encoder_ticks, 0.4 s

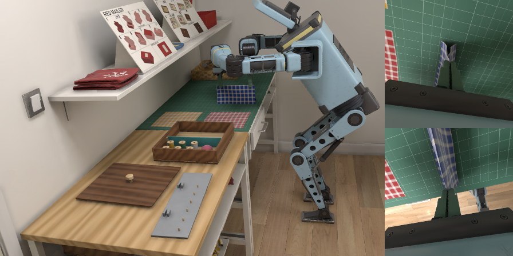R joints 125 2 -86 103 92 -93 101, 384 77 108, 0 1 -100, 0 -100 -1, 2. L joints 123 21 -84 85 -90 95 -117, 563 78 109, 0 -1 -100, -1 -100 1, 2. Torso joints 311. Base. Camera -59 2235 749, 34 -87 -37, -94 -32 -11
3466,2066,1072,3216,3094,985,3199,2,3449,2283,1089,3010,1018,3132,722,2,311,0,0,2048

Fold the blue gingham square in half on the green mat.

3465,2114,1080,3265,3099,978,3200,2,3453,2239,1090,2978,1019,3134,734,1,311,0,0,2048
